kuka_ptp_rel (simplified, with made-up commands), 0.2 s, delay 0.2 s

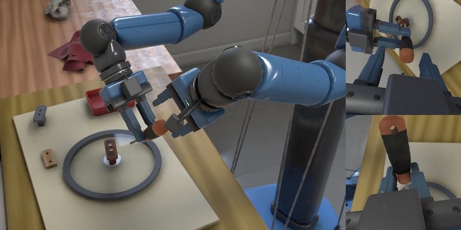R joints 0 14 91 44 -99 -75, 528 -66 193, 4 68 -73, 100 -9 -3, 26. L joints -8 18 100 43 -105 -155, 521 3 273, 0 -67 -75, 0 75 -67, 60. Torso joints 843. Base. Camera 972 492 801, -54 -57 -62, -72 69 -1

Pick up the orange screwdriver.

R: PTP_REL {A1 0.20, A2 -0.01, A3 0.04, A4 0.25, A5 -0.16, A6 -0.54}
R: GRIP(0.7)
